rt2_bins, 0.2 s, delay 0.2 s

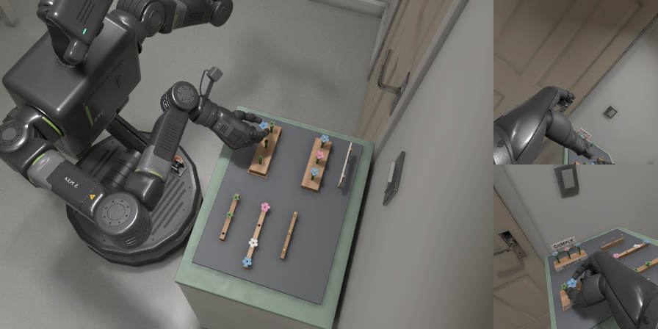R 464 147 101, 33 68 -66, 91 -42 2, 9, tips 15 30 124, 15 64 125, 6 44 72, -10 40 64, -22 39 58. L 285 396 291, 69 -72 -9, -72 -67 -21, 96, tips 15 12 123, 21 -106 124, 4 -106 125, -13 -107 122, -28 -104 102. Base. Camera 745 -391 1240, -21 35 -92, 85 53 1

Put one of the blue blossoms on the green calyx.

0 131 134 126 129 128 128 240 128 128 128 128 128 128 128 128 128 128 128 128 128 128 128 128 128 128 128 128 128 0 128 128 128 128 128 128 128 128 128 128 128 128 128 128 128 128 128 128
